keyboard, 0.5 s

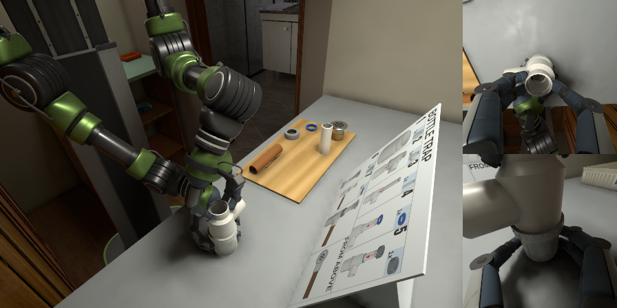R -70 519 389, 45 30 -84, -88 0 -47, 49, tips 0 -34 145, 12 33 146, -12 33 146. L -69 414 383, 1 100 0, -78 1 -63, 34, tips 0 25 144, 12 -26 146, -12 -25 146. Base. Camera 544, -6 59 81, 100 10 0

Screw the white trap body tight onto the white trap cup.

R> x15 L> s1 q13 z3 thumb 0 18 5 index 0 -16 4 middle 0 -15 4
